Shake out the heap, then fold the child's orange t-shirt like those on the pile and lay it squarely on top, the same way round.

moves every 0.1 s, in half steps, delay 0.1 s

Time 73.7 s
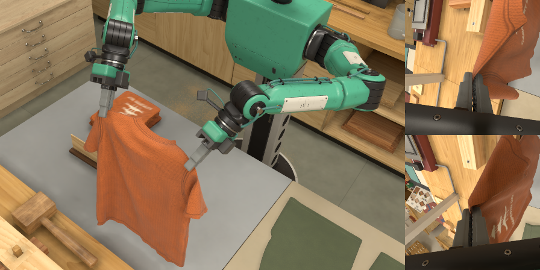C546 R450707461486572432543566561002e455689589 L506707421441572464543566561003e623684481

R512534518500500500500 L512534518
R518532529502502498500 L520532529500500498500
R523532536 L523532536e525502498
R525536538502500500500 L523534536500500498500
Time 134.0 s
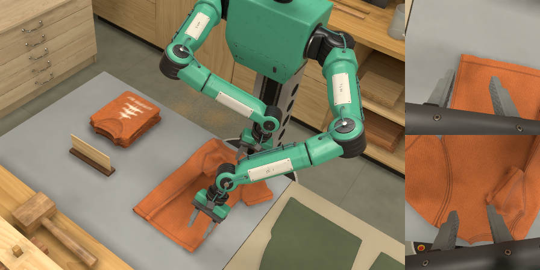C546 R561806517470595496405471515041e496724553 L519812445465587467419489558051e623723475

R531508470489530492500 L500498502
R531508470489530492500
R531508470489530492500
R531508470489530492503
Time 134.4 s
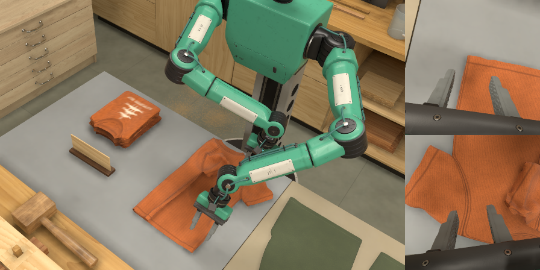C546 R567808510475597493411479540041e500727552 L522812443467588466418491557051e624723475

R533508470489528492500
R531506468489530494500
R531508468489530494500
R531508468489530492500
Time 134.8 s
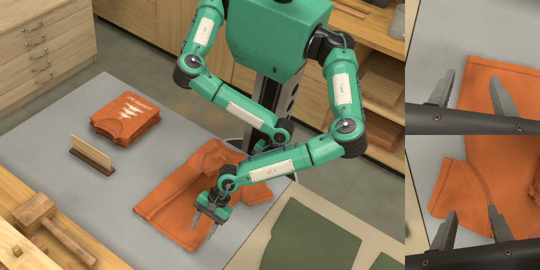C546 R573810503478597492419486557044e507731550 L521812443467588466418491557051e624723475

R531508470487530492500
R528506472489526492503
R517504482493516495500
hold
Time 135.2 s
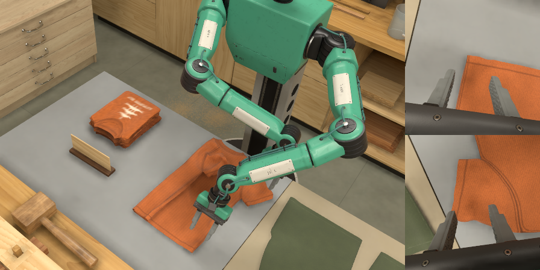C546 R580812496481597489434496575047e514734549 L521812443467588466418491557051e624723475

hold
R499496504
hold
hold
hold
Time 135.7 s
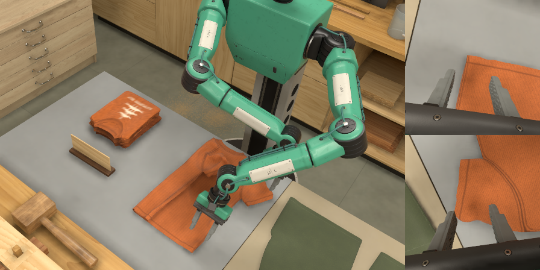C546 R580812495481597488435497576047e514735549 L521812443467588466418491557051e624723475

R499520494500508500497 L494518497498500500496
R500538484500514498500e522538503 L487538490498500500493
R500538484502514498500e523548505 L484548486
R499520494 L486542488
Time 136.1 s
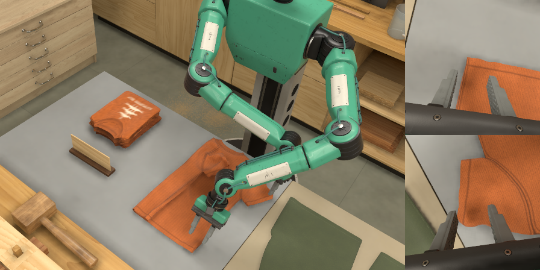C546 R581817493481598490440497580044e517738550 L520818441467588466418491557044e621726475

L491524495
L498506502
hold
hold
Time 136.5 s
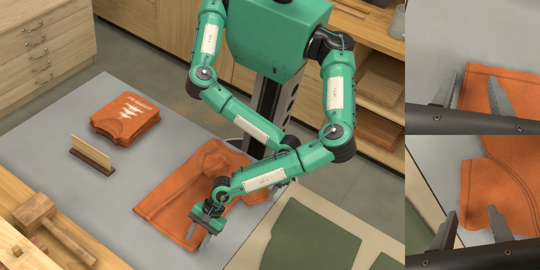C546 R581819493481598490441496581044e518742550 L518822440467588466418491557044e618730476

hold
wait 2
R497496504 L498496502
hold
hold
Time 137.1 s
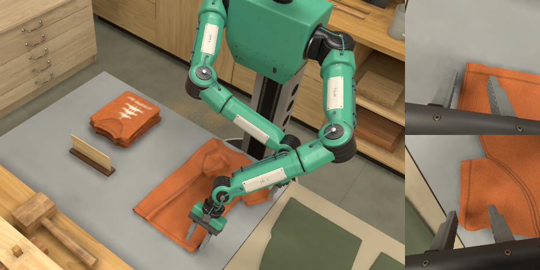C546 R580819493481598490441496581044e518742550 L518822440467588466418491557044e618730476

hold
R498504498496492501500 L502500502
R499510494492482503500
R497512493491478505500 L502500502
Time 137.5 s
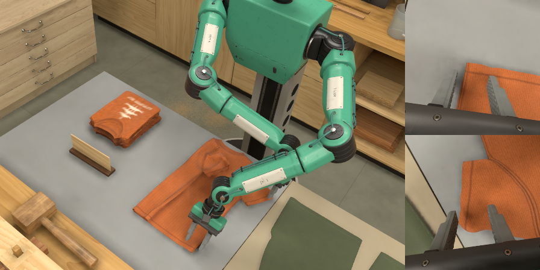C546 R580820492480597488438497578044e517741550 L518823440467588466418491557044e618730476

R497512493491476505500 L499500504
R497512493491476505500 L499502504
R495512493491480505500 L500502502500502498500e490498502
R497512495494488501500 L500504502
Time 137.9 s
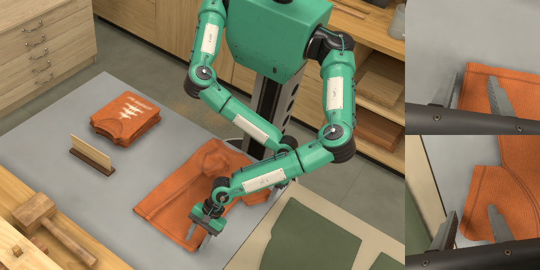C546 R580822490480596480427499568044e517741550 L518823440467588466418491557044e618731476

R498512500 L500506502500500500500
R500512502 L500510502
R499510504500500500493 L500508502500500500493
R499506506 L497504504
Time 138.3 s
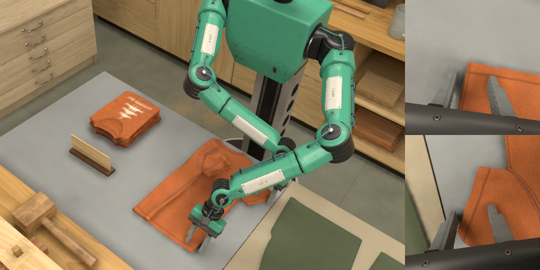C546 R579826489481595476423500564041e517742551 L518825439467588466419491557043e616731476

R495502505500500500493 L495500505500500500493
R493502505 L495498507
R493502505500500500492 L495498507500500500493
R493504507 L495498505
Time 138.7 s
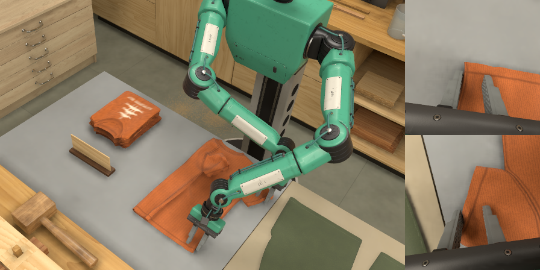C546 R579826490480595476423500564022e516742551 L517826440467588466419491557022e616732477

R493504507498500500493 L493498505500500500493
R493504507 L493498505
R493504507500500500494 L495498505498500500494
R493504507 L495498505
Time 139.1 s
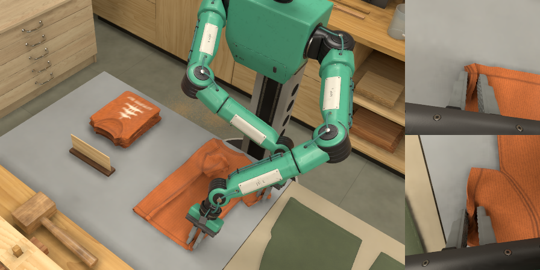C546 R578826491480595475423500564008e515742551 L516826441467588466419491557009e615732477

R495504507500502500495 L495498507500500500495
R493504509 L495498507500500500495
L495498505
R495504505
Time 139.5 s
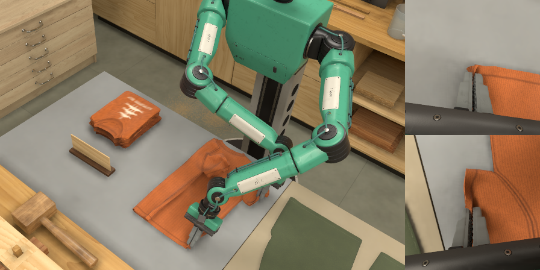C546 R577826492480595475423500564003e514742551 L515826442467588466419492558003e614732477

hold
hold
hold
R493488507 L499494504
R491470509500500498500 L497488506
